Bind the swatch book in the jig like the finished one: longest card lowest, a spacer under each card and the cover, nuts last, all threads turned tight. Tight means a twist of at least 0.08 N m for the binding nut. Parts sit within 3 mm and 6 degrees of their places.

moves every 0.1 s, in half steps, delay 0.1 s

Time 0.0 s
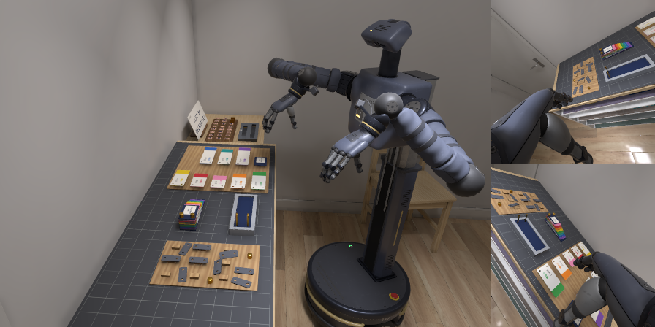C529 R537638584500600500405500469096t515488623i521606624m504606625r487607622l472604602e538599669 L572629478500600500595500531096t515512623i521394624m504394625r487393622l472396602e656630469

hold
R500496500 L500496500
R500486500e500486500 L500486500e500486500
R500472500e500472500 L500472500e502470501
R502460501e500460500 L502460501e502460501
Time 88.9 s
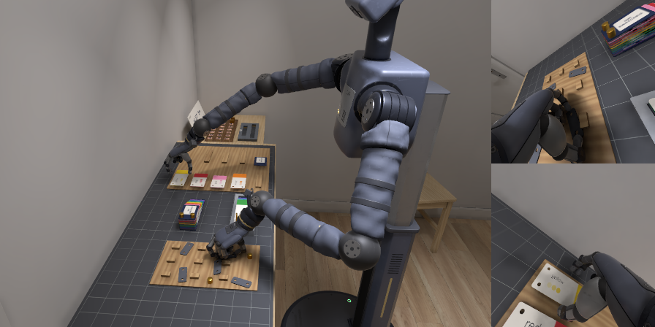C529 R432687584501600500400501507068t515505624i524588626m506588625r490540566l479539559e523602609 L488698467500600500598500521032t515486610i515421611m506456568r490459561l478460555e569645414

L498486499
L500482500r500499499
L500478500
L500474500
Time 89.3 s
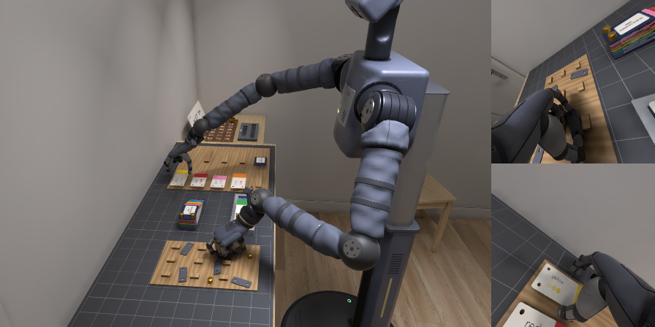C529 R432688584501600500400501507068t515505624i524588626m506588625r490540566l479539559e523602609 L488695467500600500598500521032t515486610i515421611m506456568r490459560l478460555e569645413

L500470500
L500476500
L500488500
hold
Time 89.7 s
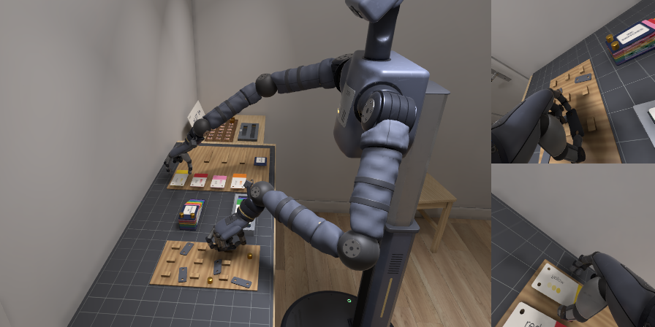C529 R432688584501600500400501507068t515505624i524588626m506588625r490540566l479539559e523602609 L488690467500600500598500521032t515486610i515421611m506456568r490458560l478460554e568644412

hold
R500510500499502502500 L505490510
R501520498 L509478522500504500500
R501526498 L511464535504510499500
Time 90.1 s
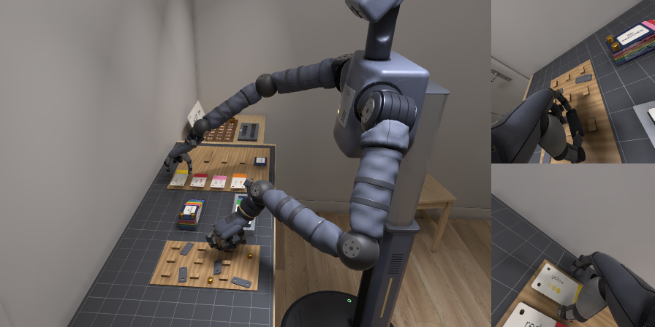C529 R432688584500600500400500508068t515505624i524588626m506588625r490540566l479539559e523602608 L488688467500600500598500521032t515486610i515421611m506456568r490458560l478460554e567644413

R498524499 L516456546508516501500
R500520500 L524458561512520502500
R500512500 L528466575513524500500e490504511
L530480580513524500500e490508518
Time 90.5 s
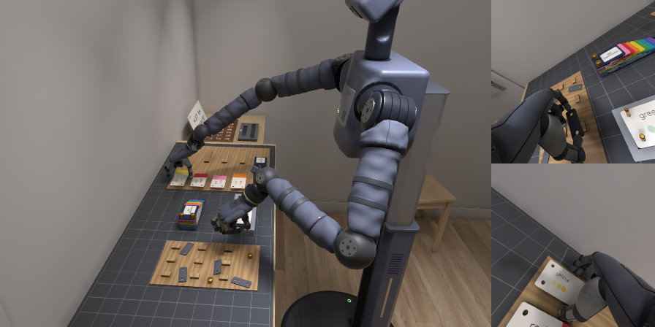C529 R432694584500600500400500508068t515505624i524588626m506588625r490540566l479539559e523606606 L492680478499600506599500511032t515486610i515421611m506456568r490458560l478460554e566644414

R502502501 L529494577513522500500e497512522
L525506565510516501500e501514523
L519510551506510500500
L513510532
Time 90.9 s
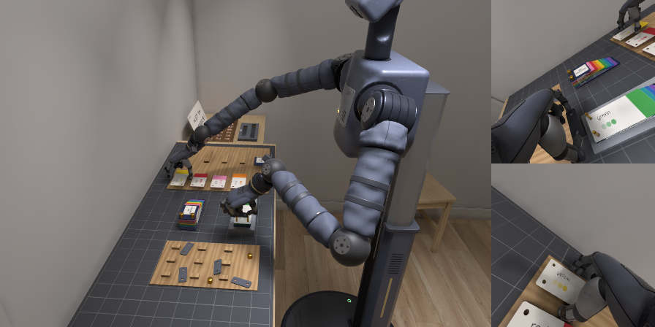C529 R432694584500600500400500508068t515505624i524588626m506588625r490540566l479539559e523606605 L498678495500599514600500495032t515486610i515421611m506456568r490458560l478460554e565646419

L506506519502502501500
hold
hold
L500500500
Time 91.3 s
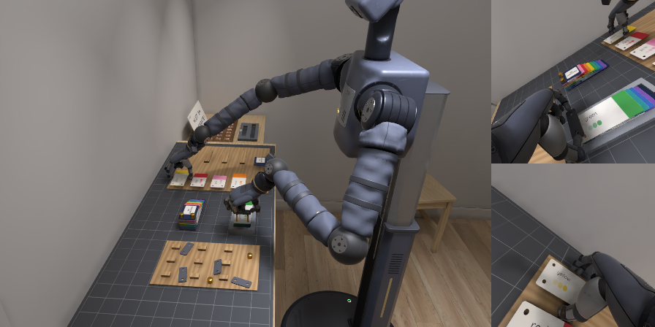C529 R432694584500600500400500508068t515505624i524588626m506588625r490540566l479539559e523606605 L500679500501599516600500492032t515486610i515421611m506456568r490458560l478460554e565648422

hold
Rt500505500i500497500m500496500 L500502500
Rt500506500i500496500m500495500
Ri500496500m500495500 L501504498
Rt500505500i500496500m500495500 L503506499
Rt500502500i500499500m500499500 L502506501
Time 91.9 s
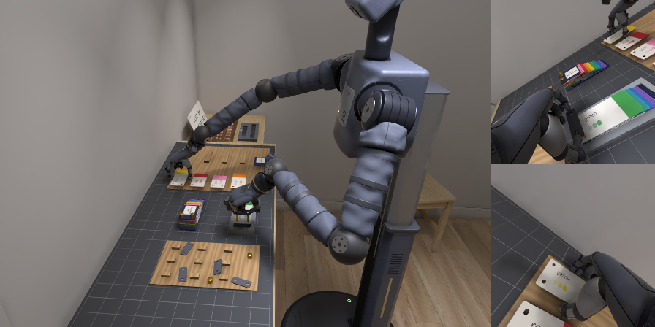C529 R432694584500600500400500508059t515510624i524584626m506584625r490540566l479539559e523606605 L499680500501599516600500492032t515486610i515421611m506456568r490458560l478460554e565648422

Rt500505500i500498500m500498500r500501498l500500498 L500506500
Ri500499500r500500497 L500506500
Rt500505500i500498500m500497500r500500497l500500497 L500504500
Rt500505500r500500497 L500502500
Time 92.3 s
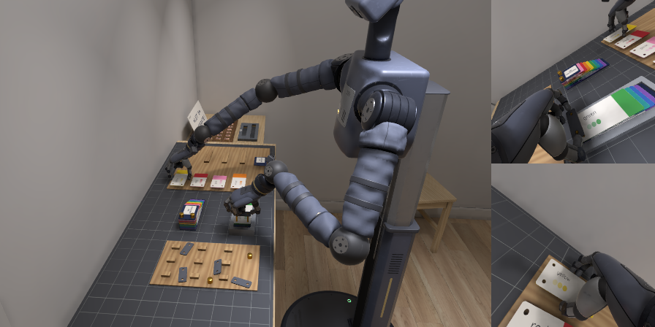C529 R432694584500600500400500508056t515512624i524583626m506582625r490540564l479540558e523606605 L500681500501599516600500492032t515486610i515421611m506456568r490458560l478460554e566648422

Ri500497500l501501498
Rm500497499r500501498l500501498
Rr500501498
R500496500 L500500500
R500490500e497486503 L500504500497498501500
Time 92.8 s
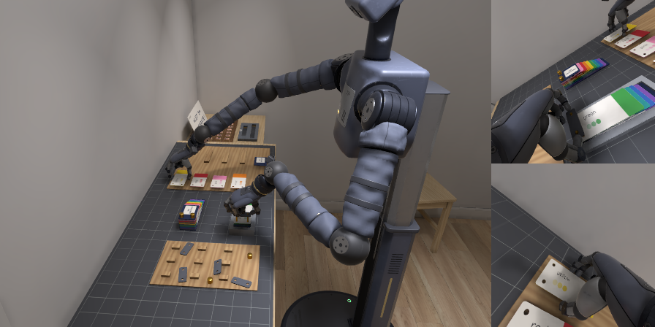C529 R432694584500600500400500508055t515512625i524582626m506582625r490541561l478541555e523606605 L500682500501599516600500492032t515486610i515421611m506456568r490458560l478460554e566649422

R500482500 L500506500
R500474500 L500508500500500500500
R500472500
R500470500 L500502500
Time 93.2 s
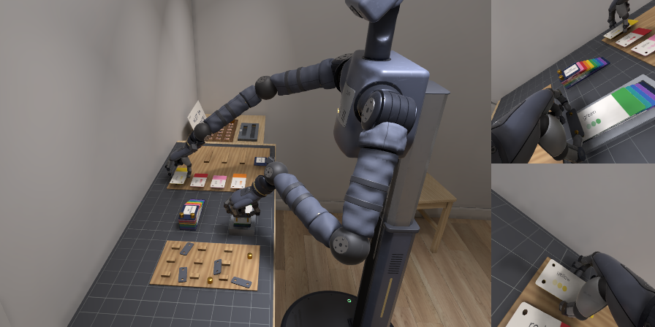C529 R432691584500600500400500508055t515512625i524582626m506582625r490541560l478541554e522603607 L499683500500599515600501493032t515486610i515421611m506456568r490458560l478460554e566649422

R500482500
R500494500
hold
hold
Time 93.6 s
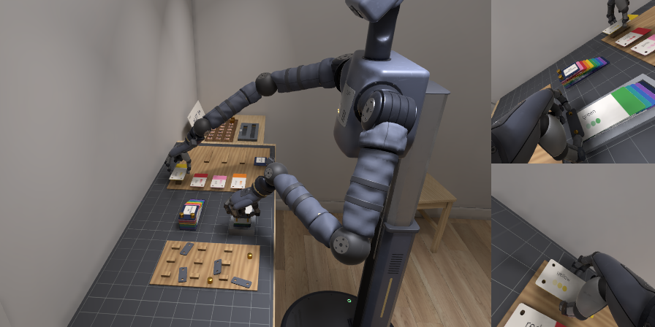C529 R432687584500600500400500508055t515512625i524582626m506582625r490541560l478541554e523601609 L499683500500599515600501493032t515486610i515421611m506456568r490458560l478460554e566649422

L500506500
L500512500
L502518501503502499500
L502522501
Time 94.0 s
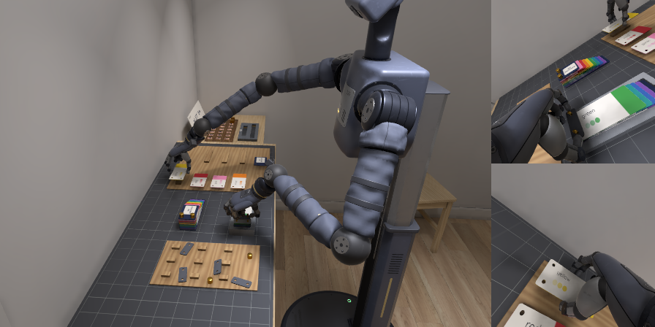C529 R432687584500600500400500508055t515512625i524582626m506582625r490541560l478541554e523601609 L499685500501599515600501493032t515486610i515421611m506456568r490458560l478460554e567649422

L501520498500500500500
L500514500
hold
hold
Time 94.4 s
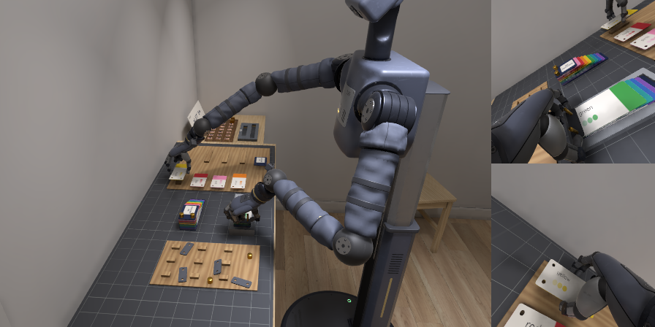C529 R432687584500600500400500508055t515512625i524582626m506582625r490541560l478541554e523601609 L499689500501599516600500492032t515486610i515421611m506456568r490458560l478460554e568649422

hold
Lt500499500i500501500
Lt499500500i500501500
Lt500501502i500498503
Lt500503505i500497505
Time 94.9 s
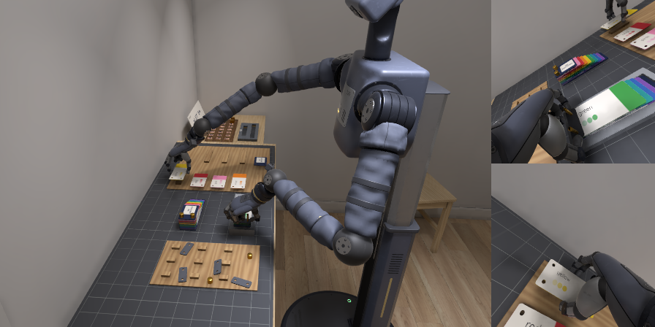C529 R432687584500600500400500508055t515512625i524582626m506582625r490541560l478541554e523601609 L499689500501599516600500492032t515486611i515421611m506456568r490458560l478460554e568649422

Lt500505506i500495506m500500502r500501502l500500501
Lt499504505i500497504r500500502l500500502
Lt500502502m500500503r500500502
Li500499501m500500503r500500502l500500502
Lm500500503r500500502
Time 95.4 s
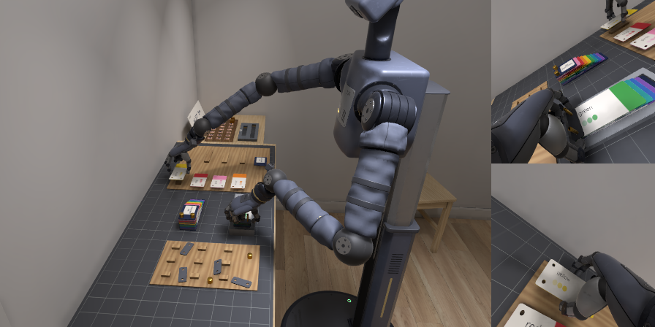C529 R432687584500600500400500508055t515512625i524582626m506582625r490541560l478541554e523601609 L499689500501599516600500492040t515491617i515415618m506457570r490459562l478460556e568649422

Lt500501500m500500503r500500502
L500494500r500500502l501500501
L499484497
R506494494 L490476492500492500500m500500501r500501501
